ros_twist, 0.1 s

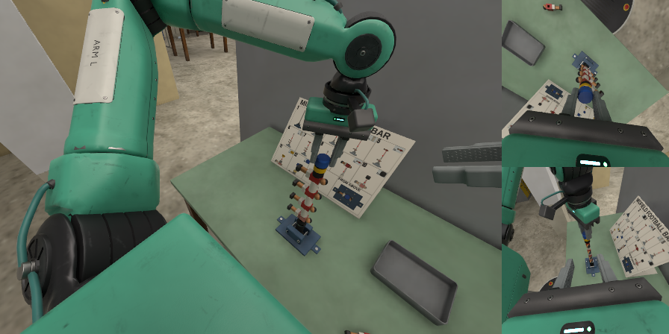R 433 -18 432, 7 81 -59, 100 -8 1, 46. L 452 146 334, 0 0 -100, -40 92 0, 29. Base. Camera 117 55 606, 54 48 -69, 66 -75 0

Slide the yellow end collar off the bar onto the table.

right_twist: {linear: {x: 0.000, y: 0.000, z: 0.000}, angular: {x: 0.00, y: 0.00, z: 0.00}}
right_gripper: {position: 0.046}
left_twist: {linear: {x: -0.004, y: -0.001, z: 0.001}, angular: {x: 0.00, y: 0.00, z: 2.06}}
left_gripper: {position: 0.023}
cmd_vel: {linear: {x: 0.000, y: 0.000}, angular: {z: 0.00}}
